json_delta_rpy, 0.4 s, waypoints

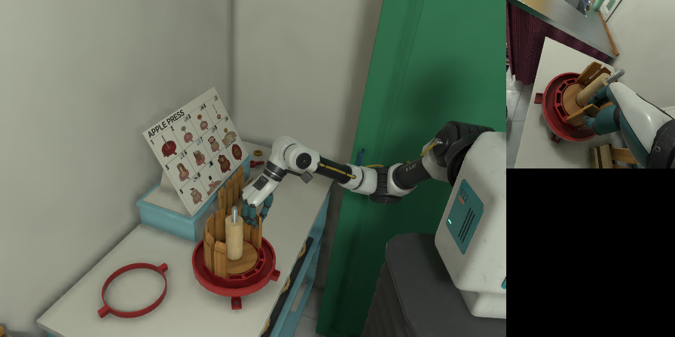R 450 -311 1004, 2 2 -100, 75 66 3, 6, tips 15 36 124, 23 58 125, 6 58 125, -10 41 57, -19 37 56. Base. Camera 432 523 1727, 4 -84 -55, -100 -7 3

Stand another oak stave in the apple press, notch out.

{"arm": {"position": {"x": 0.0, "y": 0.3, "z": -5.7}, "rotation": {"roll": 0.0, "pitch": 0.0, "yaw": -0.1}, "grip": 0.00, "thumb": {"thumb_x": 2.2, "thumb_y": 21.0, "thumb_z": -8.4}, "index": {"index_x": -1.8, "index_y": -10.7, "index_z": -3.8}, "middle": {"middle_x": -0.6, "middle_y": -10.6, "middle_z": -4.9}, "ring": {"ring_x": -0.2, "ring_y": -0.1, "ring_z": -0.1}, "little": {"little_x": 0.9, "little_y": 0.1, "little_z": 0.5}}}
